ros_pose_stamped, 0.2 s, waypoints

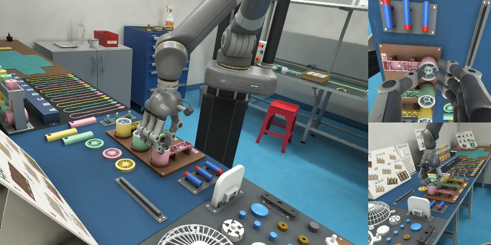R 487 -192 89, 1 0 -100, 82 -58 1, 29, tips 0 -28 175, 30 26 178, 0 24 176, -30 26 178. Base. Camera 1206 -52 502, -90 -10 -42, -16 98 12
pose: {position: {x: 0.4869, y: -0.1918, z: 0.0890}, orientation: {x: 0.888, y: 0.460, z: 0.004, w: 0.004}}
gripper: {position: 0.0285}
thumb: {thumb_x: 0.0000, thumb_y: -0.0282, thumb_z: 0.1755}
index: {index_x: 0.0303, index_y: 0.0256, index_z: 0.1781}
middle: {middle_x: 0.0000, middle_y: 0.0237, middle_z: 0.1758}
ring: {ring_x: -0.0303, ring_y: 0.0255, ring_z: 0.1781}
base: {forward: 0.0000, left: 0.0000, turn_left: 0.000}

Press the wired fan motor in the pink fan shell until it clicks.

pose: {position: {x: 0.4860, y: -0.1914, z: 0.0809}, orientation: {x: 0.888, y: 0.460, z: 0.001, w: 0.002}}
gripper: {position: 0.0316}
thumb: {thumb_x: 0.0000, thumb_y: -0.0276, thumb_z: 0.1762}
index: {index_x: 0.0303, index_y: 0.0260, index_z: 0.1782}
middle: {middle_x: 0.0000, middle_y: 0.0276, middle_z: 0.1788}
ring: {ring_x: -0.0303, ring_y: 0.0253, ring_z: 0.1782}
base: {forward: 0.0001, left: 0.0000, turn_left: 0.000}
